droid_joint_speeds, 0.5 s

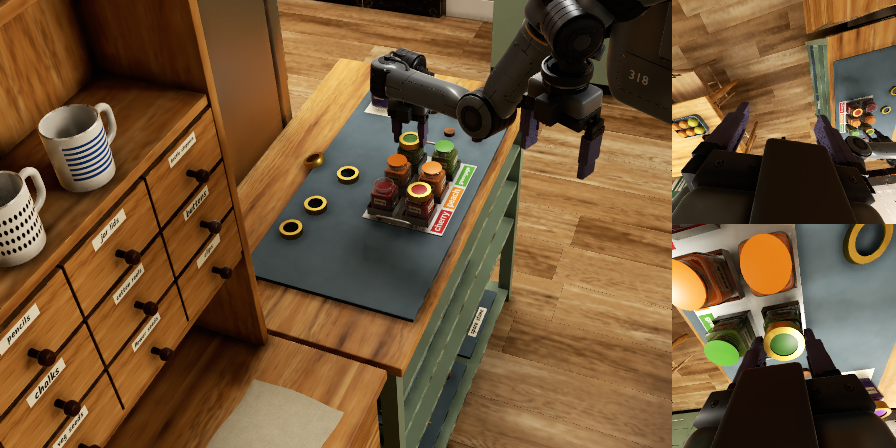R joints 8 19 88 69 83 -81 164, 20 -683 98, -1 0 -100, 42 -91 0, 55. L joints 152 0 -115 115 -38 45 -147, 316 -54 553, 0 0 -100, 0 -100 0, 94. Torso joints 666. Base. Camera 1156 522 1333, -44 -60 -67, -76 65 -8

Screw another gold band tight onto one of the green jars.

[0.00, 0.00, 0.00, 0.00, 0.01, 0.00, 0.00, 0.25, 0.00, 0.00, 0.00, 0.00, 0.00, 0.00, 0.00, 0.00, 0.000, 0.000, 0.000, 0.000]
